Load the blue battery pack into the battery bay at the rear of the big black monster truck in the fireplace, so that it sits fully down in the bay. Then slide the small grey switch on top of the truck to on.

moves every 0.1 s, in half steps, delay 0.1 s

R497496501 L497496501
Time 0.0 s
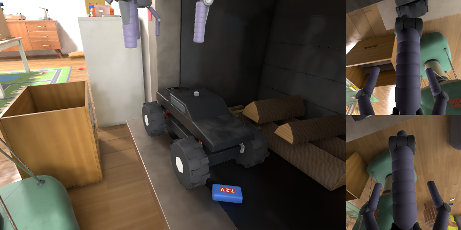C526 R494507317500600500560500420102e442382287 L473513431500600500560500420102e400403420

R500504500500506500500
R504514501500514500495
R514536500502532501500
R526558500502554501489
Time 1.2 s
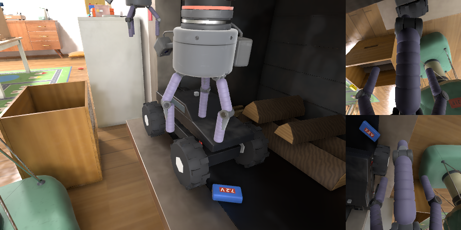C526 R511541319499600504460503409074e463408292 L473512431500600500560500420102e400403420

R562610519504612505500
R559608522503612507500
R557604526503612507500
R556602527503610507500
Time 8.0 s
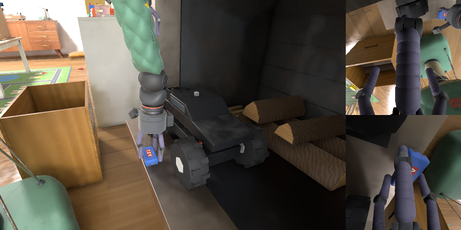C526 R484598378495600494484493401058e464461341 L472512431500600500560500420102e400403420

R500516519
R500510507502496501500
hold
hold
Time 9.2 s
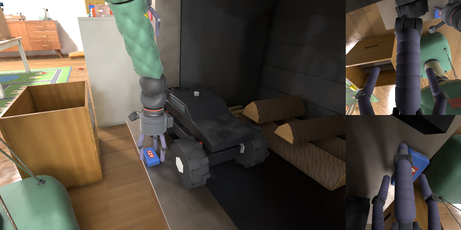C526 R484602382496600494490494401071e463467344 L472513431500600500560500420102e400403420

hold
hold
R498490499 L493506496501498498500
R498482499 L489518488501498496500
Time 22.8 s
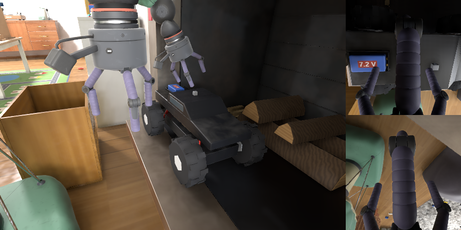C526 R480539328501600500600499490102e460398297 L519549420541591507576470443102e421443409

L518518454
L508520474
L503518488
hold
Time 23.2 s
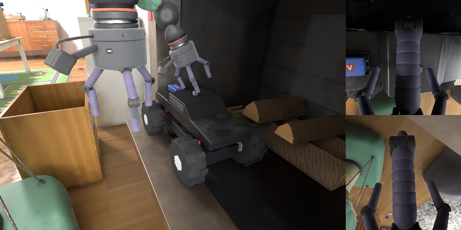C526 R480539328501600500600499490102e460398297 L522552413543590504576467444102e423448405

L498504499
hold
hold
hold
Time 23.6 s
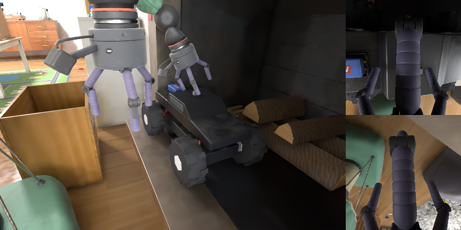C526 R480539328501600500600499490102e460398297 L522553412543590504576466444102e423449404

L494496498500498500489
L491494499500498500479
L488492497
L487490498501500498469
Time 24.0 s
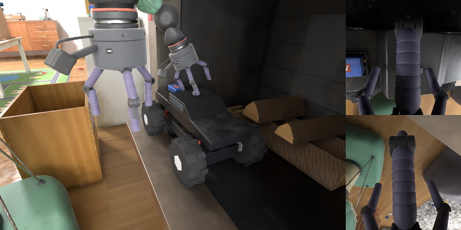C526 R480539328501600500600499490102e460398297 L522553412543590504576466444102e423449404

L486490500
L486492503500500500465
L484492506
L489494505
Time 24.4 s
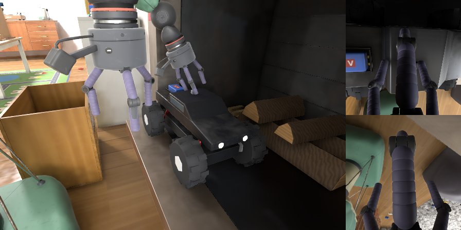C526 R480539328501600500600499490102e460398297 L520552412543590504576467444065e423446405

L491494503498500499490
hold
hold
hold
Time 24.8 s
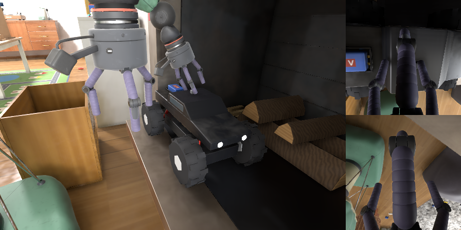C526 R480539328501600500599499490102e460398297 L519552413543590505576467444064e422445406

hold
hold
L494494498498500499515
hold
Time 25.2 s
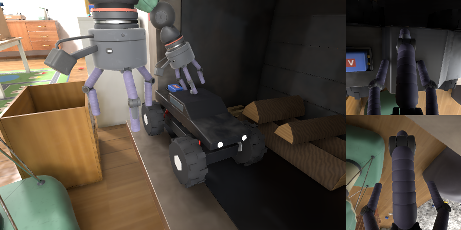C526 R480539328501600500600499490102e460398297 L519552413543590505576467444064e422445406

hold
hold
hold
hold
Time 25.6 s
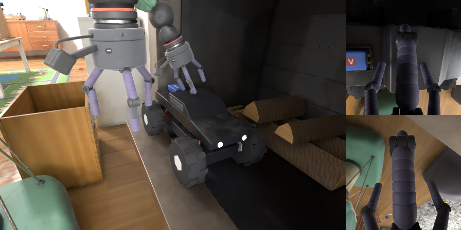C526 R480539328501600500600499490102e460398297 L519552413543590505576466445079e422444406

L496494499
L497486498
L490472493
L482456488499500502500
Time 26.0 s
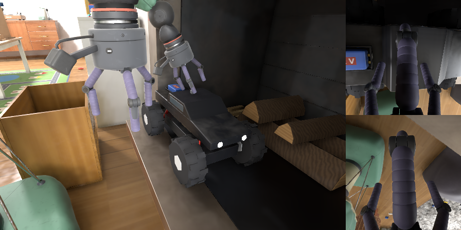C526 R480539328501600500600499490102e460398297 L518551413543590504576466445079e422444406

L464444479498500503507
L444434468498500506500
L420434457497500508514
L403432448496500509500
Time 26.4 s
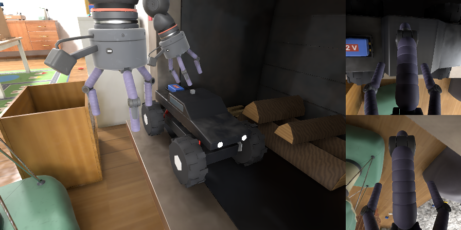C526 R480539328501600500600499490102e460398297 L513543409542591504577467445086e420434407

L393436444495500511510
L393440444495500511500e463398497
L407450453495500511500
L429464463
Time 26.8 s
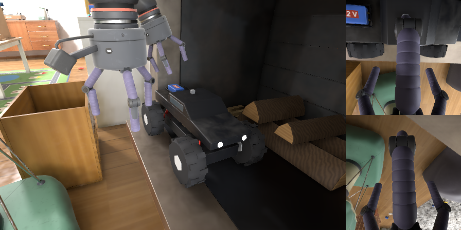C526 R480539328501600500599499490102e460398297 L497533401537593502578470446101e414416407

L451476477
L473486487
L487492494499500502500
hold
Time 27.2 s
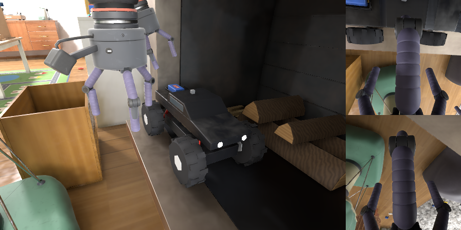C526 R480539328501600500600499490102e460398297 L490530397535594501579471446101e410408406

hold
hold
hold
hold
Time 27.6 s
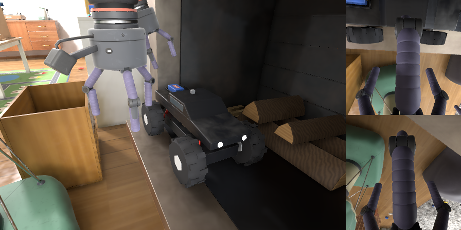C526 R480539328501600500600499490102e460398297 L490530397534594500579471446101e410407406

hold
hold
hold
hold
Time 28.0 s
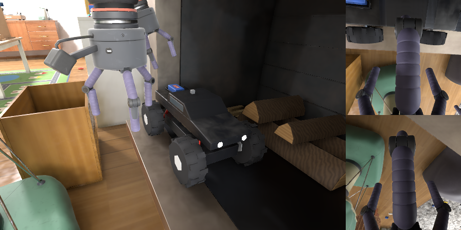C526 R480539328501600500600499490102e460398297 L490530397534594500579471446101e410408406

hold
hold
hold
hold
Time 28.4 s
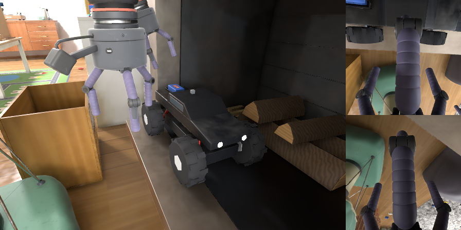C526 R480539328501600500600499490102e460398297 L490530397534594500579471446101e410408406

hold
hold
hold
hold
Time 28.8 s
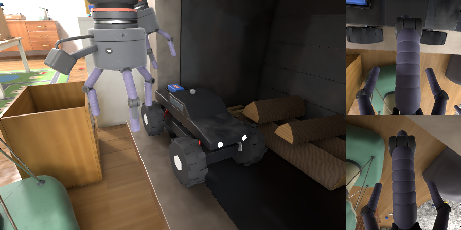C526 R480539328501600500600499490102e460398297 L490530397534594500579471446101e410408406

done
